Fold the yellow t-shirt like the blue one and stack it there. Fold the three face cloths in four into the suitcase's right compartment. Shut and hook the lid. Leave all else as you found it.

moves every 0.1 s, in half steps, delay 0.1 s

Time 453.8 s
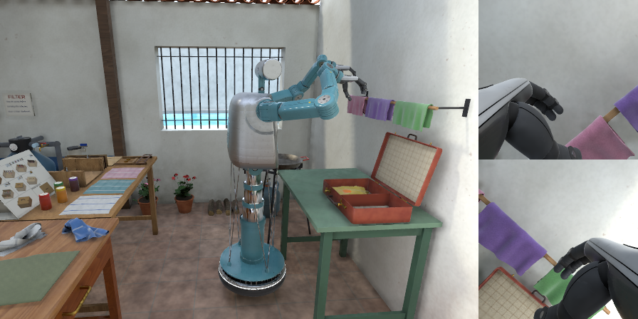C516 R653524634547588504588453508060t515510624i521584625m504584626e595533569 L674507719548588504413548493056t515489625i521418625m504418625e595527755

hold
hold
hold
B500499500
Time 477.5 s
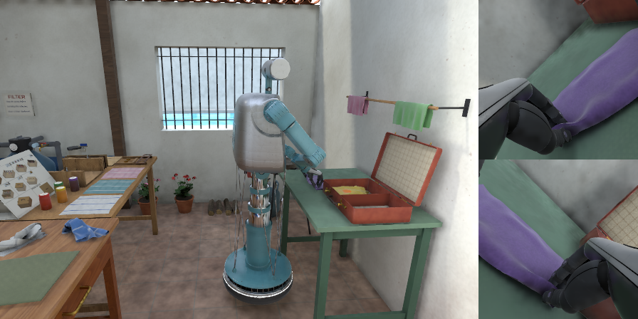C516 R621668673517598502598482509002t516534625i520550625m505552625e594600601 L617669720518598501402518491001t514462623i518446625m503446624e541598770

R500502500 L498502500500500502500
hold
hold
R498500500t503530487i499483492m500490495 L498500500
R494500499t502522492i500491496m500496497 L496500500t503484493i502510495m501502498
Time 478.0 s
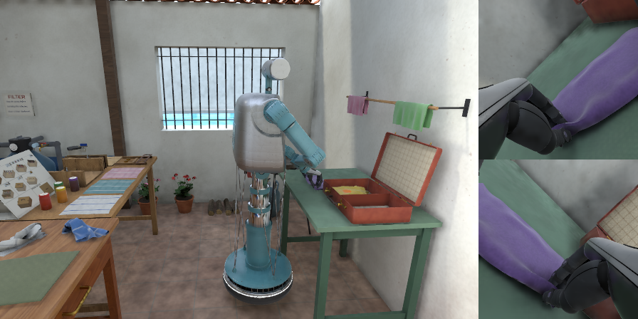C516 R620669673517598501598483509002t516534625i520550625m505552625e594601601 L616669720518598501402518491001t514462623i518446625m503446624e540598770

R492500499t500504497i501508500m500508499 L494500499t502500499i502496499m501492500
R494498499t500492500i501516501m500517501 L492498499t501512501i502487501m501488501
R494498499t499489499i499516500m500516500e504496500 L494498499t500514501i501486501m500486501
R494498499t499488500i499513499m500511500 L494498501t499513502i501489501
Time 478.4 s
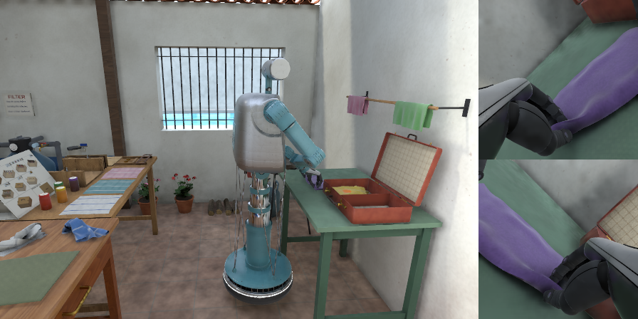C516 R619668673517598501598483509010t516534624i521558625m504560625e594601601 L615669720517598501402517491010t516465623i520440625m504439625e540598771

R494496501t500495500i500506500m500504500 L494498499t500505500i501496500m500496500
R494498501i500502500m500500501 L494496499t500501500
R494498499i500499500m500499500 L494496499i500501500
R494498499t500501500i500499500 L494498501
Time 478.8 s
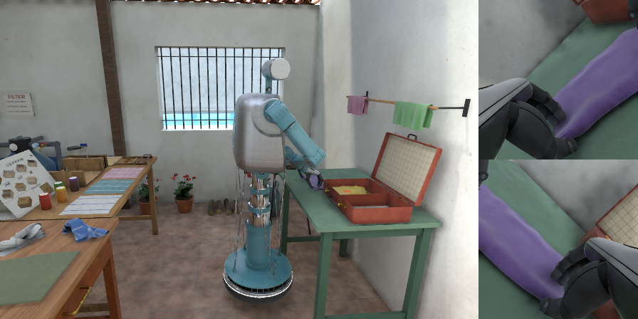C516 R618668672517598501598483508032t515523624i521570625m504570626e594601601 L613668720517598501402517491031t515476624i521430626m504430625e539597771

hold
R498500500
hold
hold
R500492500 L500492498
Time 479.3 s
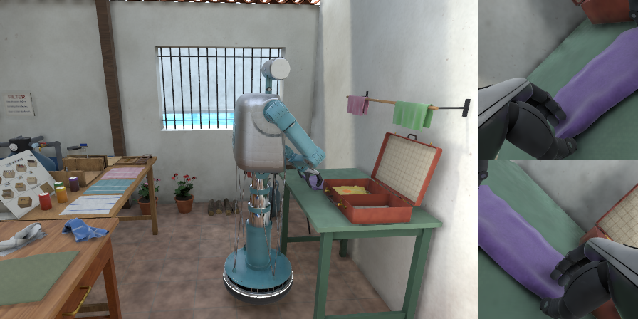C516 R617668672517598501598483509030t515524624i521569625m504569625e594601600 L613668720517598501402517491030t515476624i521431626m504430625e538597771

R500482500 L500482498
R500472500 L500472500
R500466500 L500466500e508484515
R500456500 L500456500
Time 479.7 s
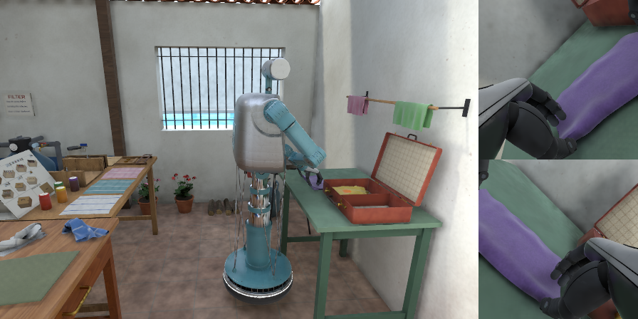C516 R617664672517598502598483509030t515524624i521569625m504569625e594600600 L613664720517598502402518491030t515476624i521431626m504430625e538596772

R500452500e517482494 L500452500
R500466500 L500468500
L500488500
hold
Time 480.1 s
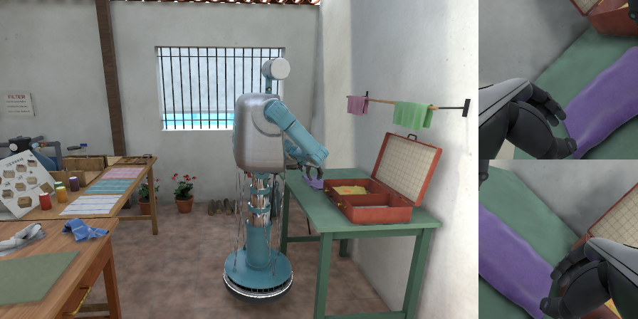C516 R617656672517598502598483509030t515524624i521569625m504569625e597597599 L613656720517598501402517491030t515476624i521431626m504430625e540592776

hold
R502494504500488500500t500497500i500503500m500504500 L510494501500514500500t500503500i500497500m500497500
R503490506500474502500t500492500i500508500m500508500 L520488502502526502500t500508500i500492500m500492500
R505488507499468504500 L525486503502532504500
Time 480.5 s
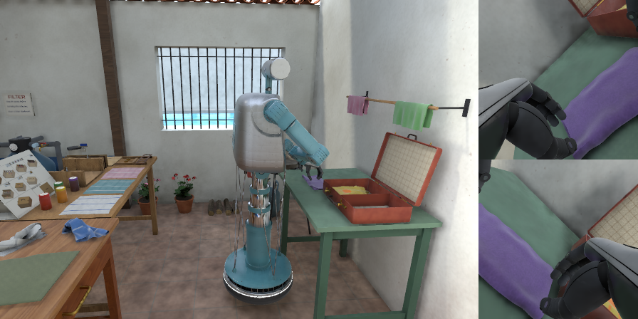C516 R617655673517598502598483512031t515524624i521570625m504570625e598597598 L613655720517598501402517494031t515476624i521430626m504430625e540591776

R505488507499468504500 L525488503501532506500
R503488508499468504500e526470481 L525488503501532506500
R503488508499468504500 L525488503500532504500
R503486510499468504500 L523486503500532504500
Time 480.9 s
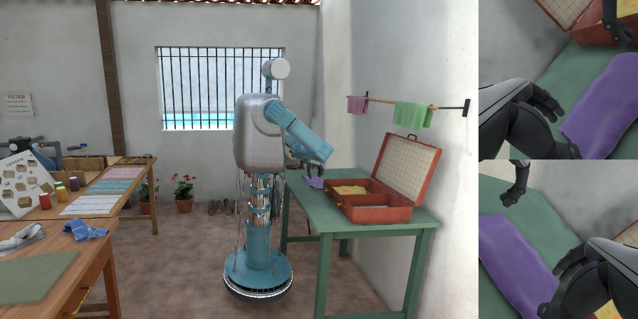C516 R617653674514599505593486534045t515517624i521577625m504577625e602591593 L618653720514599499403514518046t515483624i521423626m504422625e545585780

R503486508499468504500 L523486503500532504500
R503488508499468504500 L522486501500532504500
R503488508499470504500 L525486503500532504500
R505488507499470504500 L525486503500530504500
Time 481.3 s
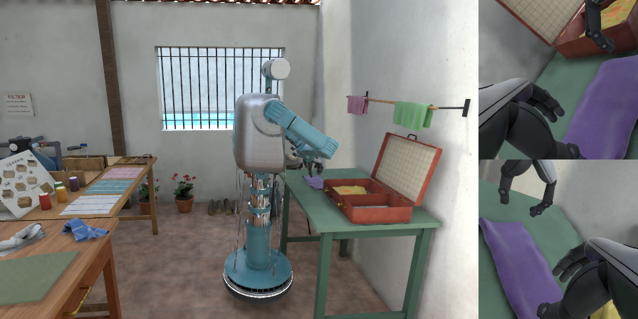C516 R618650676510599506582489555046t515517624i521577625m504577625e607585590 L623650721511599497409511540046t515484624i521423626m504422625e550578783

R505486507498470502500e519464494 L523488503500528504500
R503492506500482502500e514474498 L514492502500518502500
R502498502500494502500
R500500500
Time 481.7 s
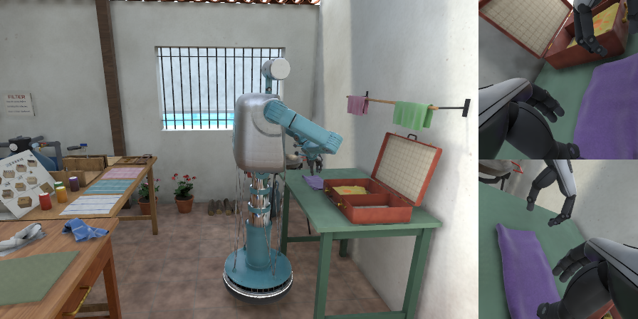C516 R619647678507600507571490570046t515517624i521577625m504577625e610579588 L628647721508600496418509557046t515484624i521423626m504422625e557573784

hold
R500500502500498500500t500501500 L502500498500502502500t500499500i500501500m500501500
R499506504498486500500i500499500m500499500 L507506491500514502500
R497510508496474502500 L512510484502528504500
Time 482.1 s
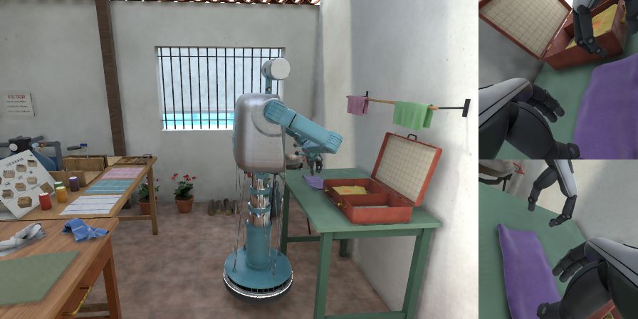C516 R619648678506600507570491571045t515517624i521577625m504577625e610579588 L627647721507600495419509557046t515484624i521423626m504423625e557573784

R497512512496468502500 L516514482504532503500
R497514512494468503500 L518512482504532503500e552484483
R496512513494466503500 L518512482502534504500
R496512513496466502500 L518512482502534504500
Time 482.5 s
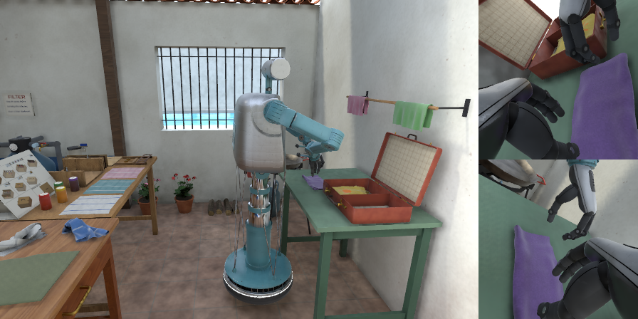C516 R618650680504600504554494584044t515517624i521577625m504576625e612575590 L630650717504600497432505574044t515483624i521424626m504423625e566570781

R496512513496468502500 L518514482504534503500
R497512510496468502500 L516512482504534503500
R497512510494466503500e510470533 L516512480502534504500
R498514514494466503500e507474539 L515514478502532504500
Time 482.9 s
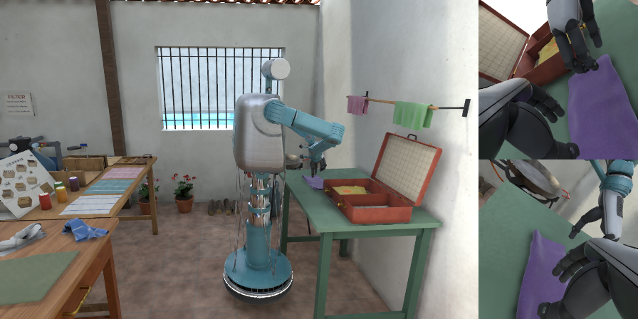C516 R617653682501600502532498595044t515517624i521577625m504576625e615568596 L634653714501600499453502588044t515483624i521424626m504423625e575571775

R496524531498466502500e502480562 L511522462502534502500
R496532547500466502500e495478589 L506532449500534500500
R495528545500472500500e490472596 L502530453500528500500
R502518536500482498500e486488568 L502522466500520500500
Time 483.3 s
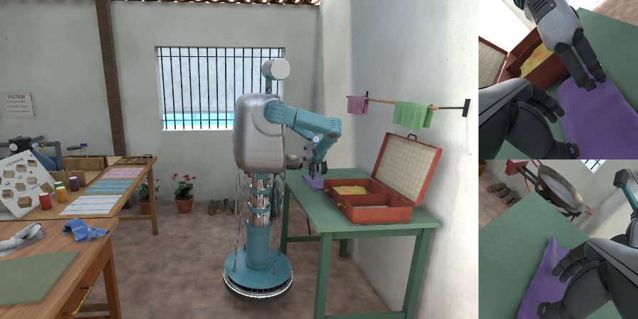C516 R616658688499600500507500600044t515517624i521576625m504576625e616564609 L636657706499600500476500597044t515483624i521424626m504423625e582576766

R503516528500486498500e485524524 L501516472500516498500
R499518526500486500500 L501516472500514498500
R498526518500488500500 L501526478502512500500
R499538508500492500500e475568491 L501540490
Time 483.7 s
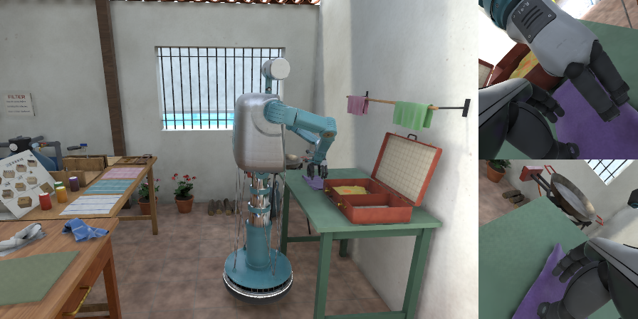C516 R616662695500600500494500600044t515517624i521577625m504576625e613568617 L636662699500600499489501599044t515483624i521424626m504423625e585580760

R500536502e479556491 L500538498
R500522498
L500504500
hold
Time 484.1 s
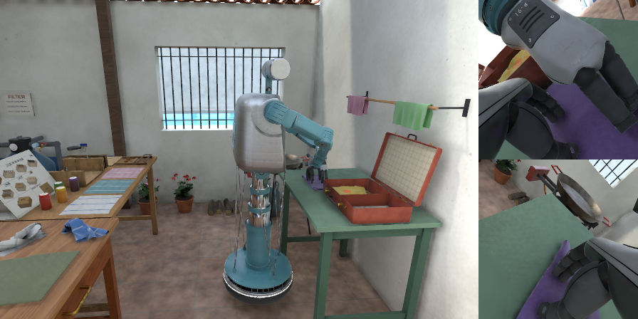C516 R616668696500600500491500600044t515517624i521576625m504576625e609578616 L636668698499600500492500600044t515483624i521424626m504423625e586584755

hold
L500502500
R500502500 L500504500
R500504500 L500504500
R500506500 L500504500
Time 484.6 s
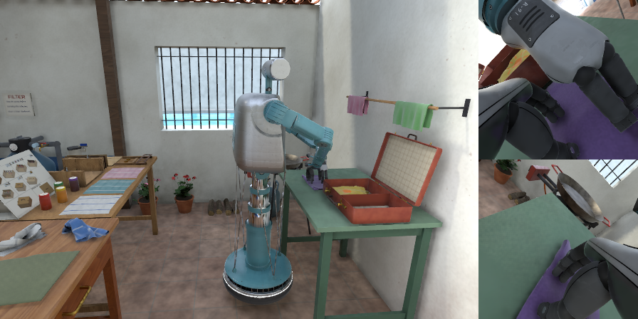C516 R616668696500600500491500600044t515517624i521576625m504576625e609578616 L636668698500600500492500600044t515483624i521424626m504423625e586584755

L500504500
R500504500 L500504500
R500504502
hold
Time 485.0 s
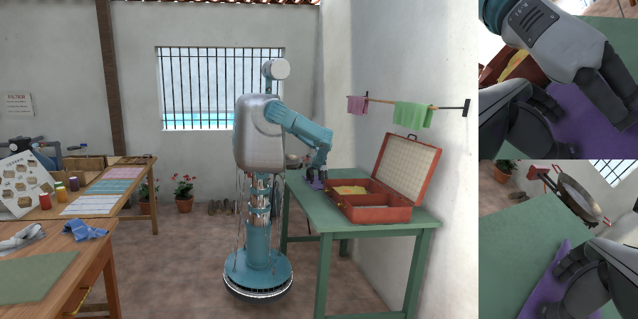C516 R617669696500600500491500600044t515517624i521576625m504576625e608579616 L636669698500600500492500600044t515483624i521424626m504423625e586585755

R500502500 L500504500
hold
hold
hold
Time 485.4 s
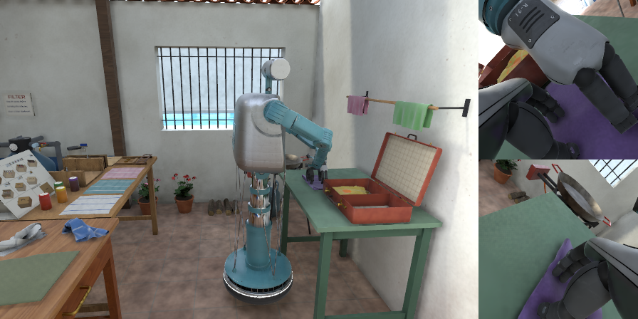C516 R617669696500600500491500600043t515517624i521576625m504576625e608580616 L636669698500600500491500600044t515483624i521424626m504423625e586585754

R500504500t500504500i500495500m500496500 Lt500495500i500506500m500505500
hold
Rt500504500i500495500m500495500 Li500506500m500505500
Rt500504500i500495500m500496500 Lt500496500i500506500m500505500
R500504500t500504500i500495500m500496500 L500504500t500496500i500506500m500505500
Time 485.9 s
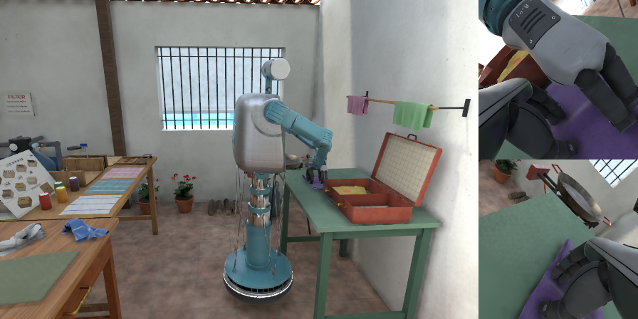C516 R616669697500600500491500600036t515521624i521571625m504571625e608580616 L636669698500600500491500600035t515479624i521430626m504429625e586585754

Rt500504500i500495500m500496500 Lt500496500i500507500m500505500
R500504498t500504500i500495500m500496500 Lt500495500i500507500m500505500
R500506498t500504500i500494500m500496500 Lt500494500i500507499m500505500
Rt500505500i500494500m500496500 Lt500494500i500508499m500505500
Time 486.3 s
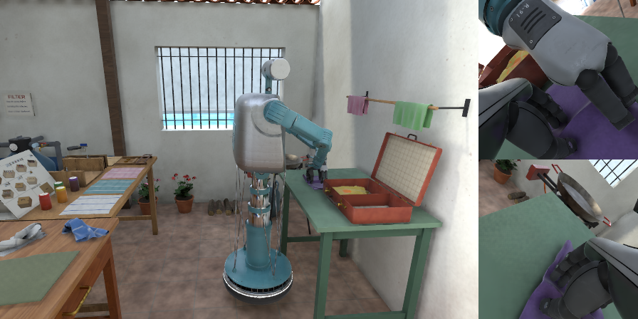C516 R616669697500600500491500600027t515524624i521566626m504567625e608580616 L636669698500600500491500600024t515475625i521437626m504435625e586585754

R500504498t500505500i500494500m500496500 Lt500494499i500507499m500505500
Rt500506500i500493500m500496501 L500504502t500494500i500506500m500505500
Rt500506500i500493500m500496501 Lt500494500i500505500m500504500
Rt500506500i500492499m500495500 L500506502i500506500m500505500
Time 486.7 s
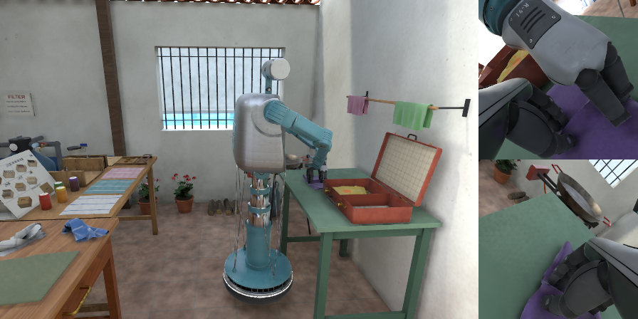C516 R616669697500600500491500600017t515528625i521559626m504562625e608580616 L636669698500600500491500600013t516470625i521443626m504441625e586585754

Rt501507500i500492499m500494500 L500506502t499492499i500507499m500505500
Rt501508499i500492499m500495500 L500504502t499497499i500508498m500505500
Rt501504499i500497499m500494500 Li500503499m500506499
Ri500498499m500494500 Lm500507499
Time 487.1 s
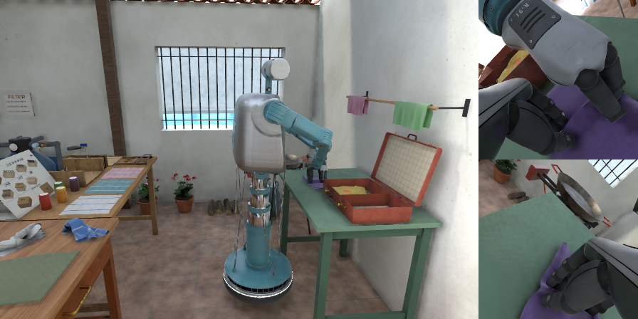C516 R616669697500600500491500600010t515531626i521554627m504557626e608580616 L636669698500600500491500600008t516469625i522447626m504445626e586585754

Ri500499499m500493499 Lm500506499
R500506496m500495499 Li499502499m500507499
Rt501516496i500490497m500495497 Lt501486496i499509497m500504497
Rt502526491i499484493m501492495 Lt502476492i498515494m500507495
Rt504533487i498480490m501490494 Lt503469488i498520491m501509494
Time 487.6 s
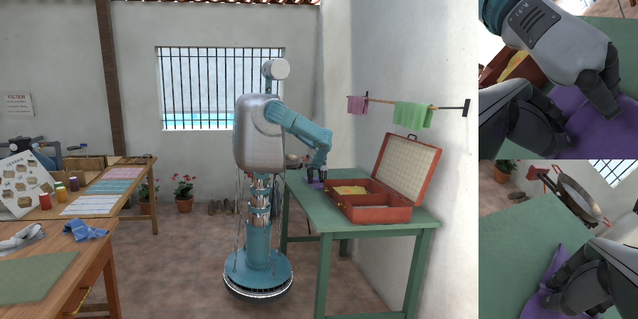C516 R616669697500600500491500600007t515529625i521550626m504553626e608580616 L636669698499600500492500600006t515469625i521448626m504449626e586585754

R500504498
Rt505531488
R500506498 Lt503471488i499519491
L500504502m499510495
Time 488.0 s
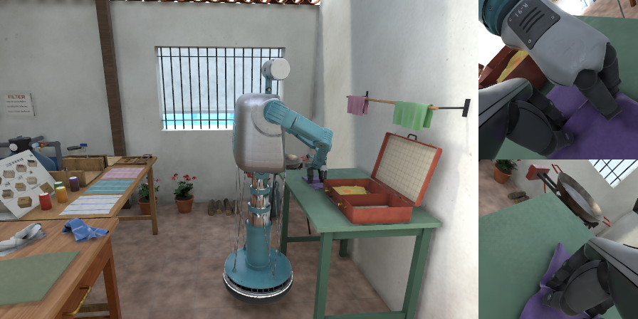C516 R617669697500600500491500600004t514532625i520550625m504552626e608580616 L636669698499600500492500600002t515467624i520449626m505449625e586585754

hold
Ri498479490 Li498520491
Lt503470488
hold
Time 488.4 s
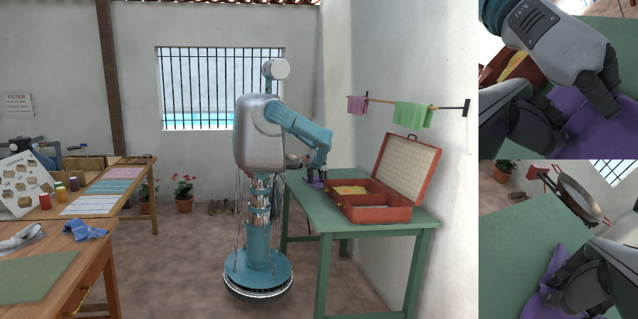C516 R617669697500600500491500600004t515532625i521550626m504552626e608580616 L636669698500600500491500600002t515467625i521449626m502451625e586585754

Rt503531487m501490495 Li497520491m502509496
R498504498 Lt503469487m503510495
Lt503468487
R498506498 Lm501510495
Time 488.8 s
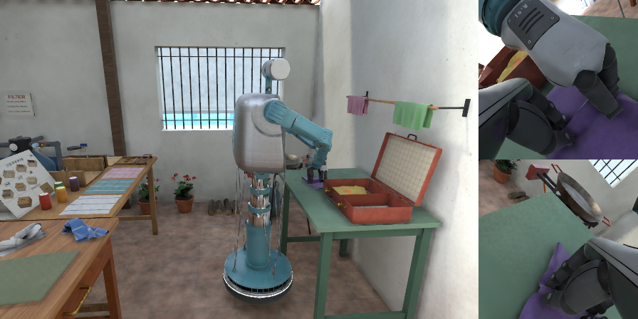C516 R617669697500600500491500600004t515532625i522550625m506552626e608580616 L636669698500600500491500600001t516468625i522451625m504451625e586585754

hold
hold
Li497519491
L500506502t503467487m501510495
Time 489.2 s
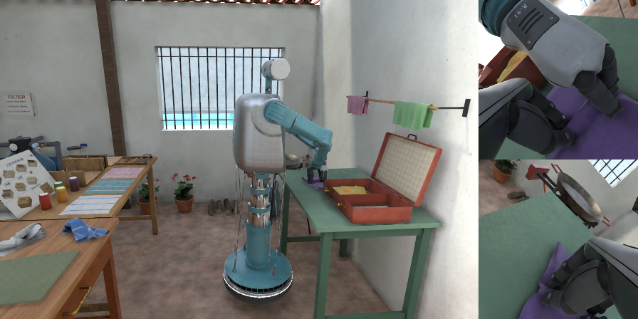C516 R617669697500600500491500600004t515532625i522550625m506552626e608580616 L636669698499600500491500600001t516468625i522451625m504452625e586585754

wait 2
R498504498 L500502502i497520490m501510494
R498500498e499504494 L500498502
R498494498e501502492 L500494502
R498490498e503498490 L500490502
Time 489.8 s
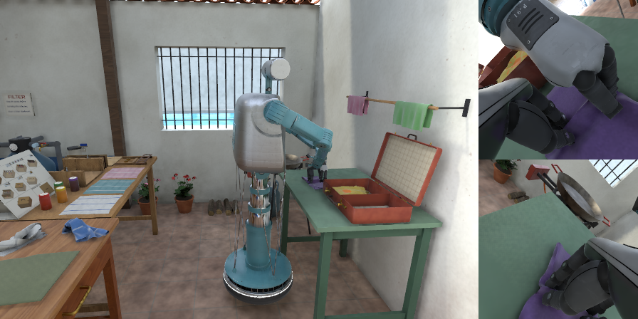C516 R617669697500600500491500600004t515532625i522550625m506552626e608580616 L636669698499600500492500600001t516467625i522450625m504452626e586585755

R498484498e505494489 L500482502
R498478498e507492489 L502478502
R500472500e508490487 L502472500
R498470500e508494483 L502468500
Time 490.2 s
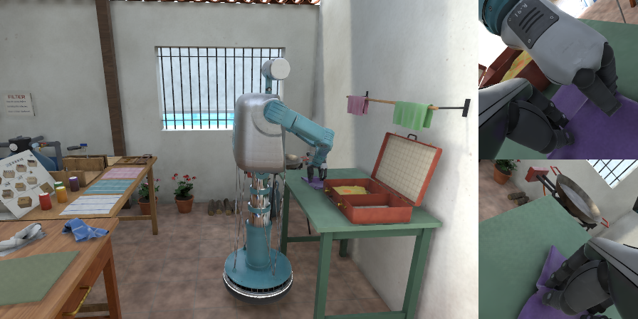C516 R616665696500600500491500600004t515532625i522550625m506552626e609579613 L636665698499600500491500600001t516467625i522450626m504452626e586583756

R500466500e508494481 L502464502
R500466500 L500466502
R500478500 L500478500
L500492500
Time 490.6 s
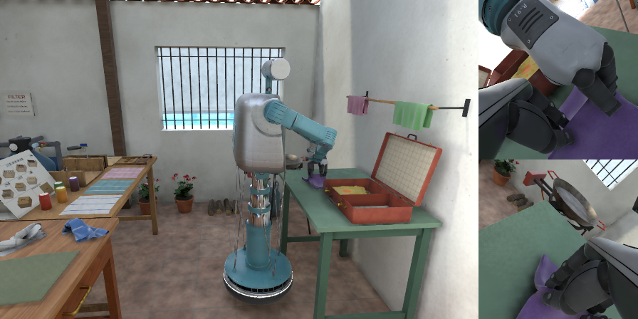C516 R617658696500600500491500600004t515532625i522550625m506552626e611577610 L636658698500600500491500600001t516467625i522450626m504452626e586579760

hold
hold
R498486500 L502486500
R498470500 L502470500
R500460500 L502460502
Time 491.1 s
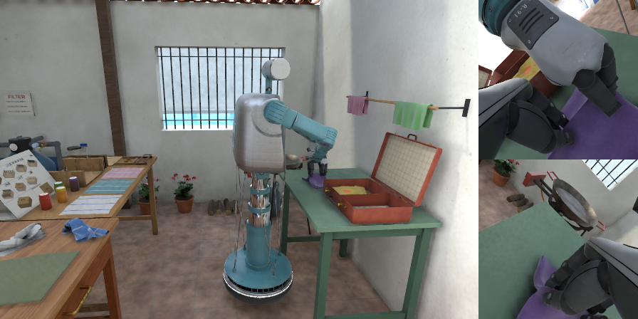C516 R616657696500600500491500600004t515532625i522550625m506552626e611576610 L636657698499600500492500600001t516467625i522450626m504452626e586578761

R500460500 L500458502
R500458500 L500458502
R498458498 L500456500
R500458498 L500456500
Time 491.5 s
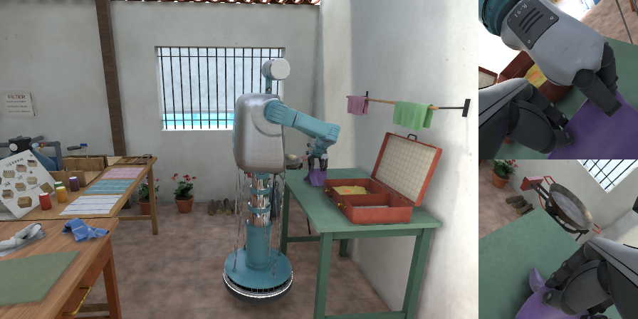C516 R617648696500600500491500600004t515532625i522550625m506552626e614570608 L636648698500600500491500600001t516467625i522450626m504452626e586574764

R500458500 L502456500e501474512
R500458500 L502458502e503474510
R498458500 L500458502e501476510
R498458498 L500458500e499478510
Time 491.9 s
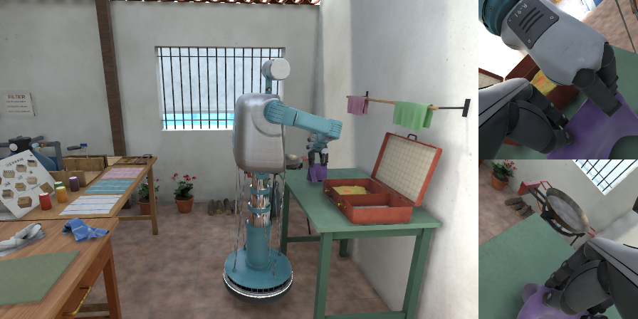C516 R617639696500600500491500600004t515532625i522550625m506552626e616565606 L636639698500600500492500600001t516467625i522450626m504452626e586569766

R498460500 L500460500
R500474500 L502474502
L502490502
hold
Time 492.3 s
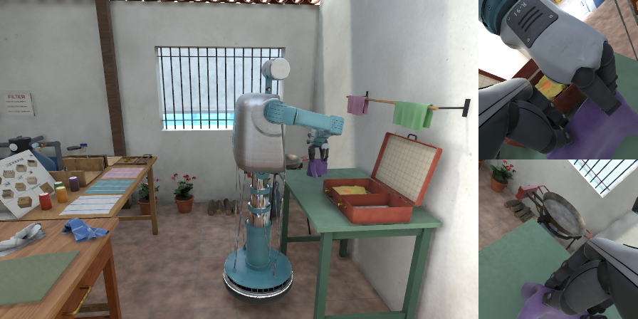C516 R617631696500600500491500600004t515532625i522550625m506552626e617560605 L636632698500600500492500600001t516467625i522450626m504452626e586565768

hold
hold
hold
hold
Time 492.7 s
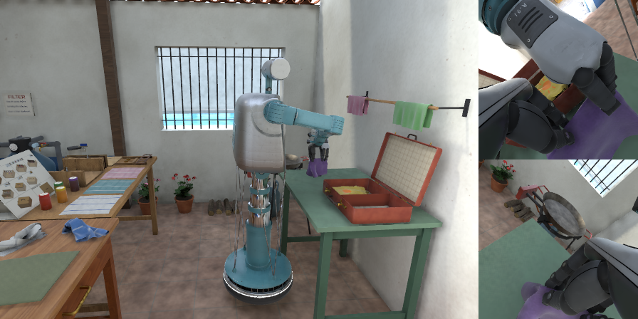C516 R617631696500600500491500600004t515532625i522550625m506552626e617560604 L636631698499600500492500600001t516467625i522450626m504452626e586565768

hold
hold
hold
hold
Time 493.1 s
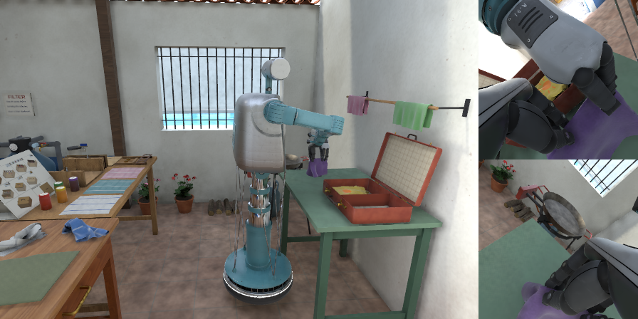C516 R617631696500600500491500600004t515532625i522550625m506552626e617560604 L636631698499600500492500600001t516467625i522450626m504452626e586565768

hold
hold
hold
hold
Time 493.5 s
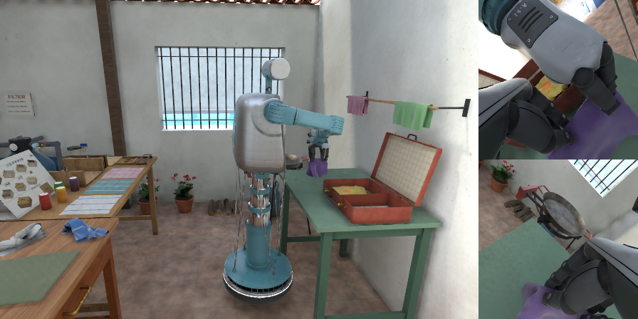C516 R617631696500600500491500600004t515532625i522550625m506552626e617560604 L636631698499600500492500600001t516467625i522450626m504452626e586565768

hold
hold
hold
hold
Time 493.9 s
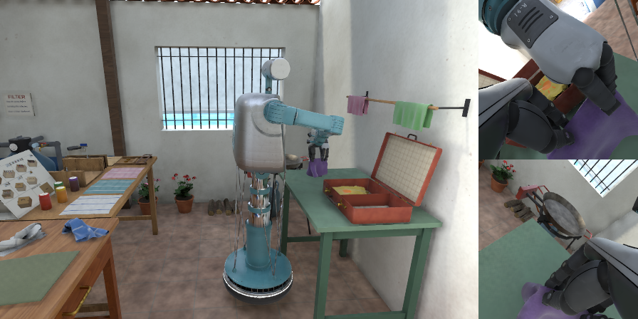C516 R617631696500600500491500600004t515532625i522550625m506552626e617560604 L636631698499600500492500600001t516467625i522450626m504452626e586565768

hold
hold
hold
hold
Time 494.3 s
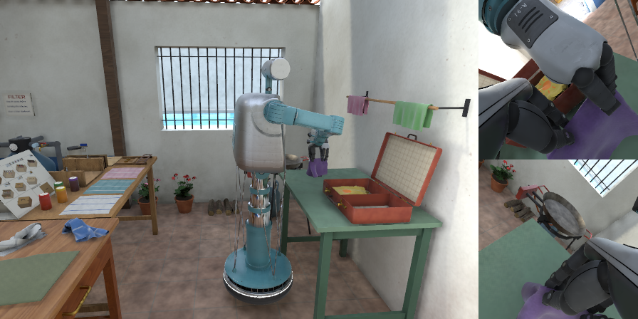C516 R617631696500600500491500600004t515532625i522550625m506552626e617560604 L636631698499600500492500600001t516467625i522450626m504452626e586565768

hold
hold
R509478489e504482487 L509476489
R517454478e509466473 L517450478
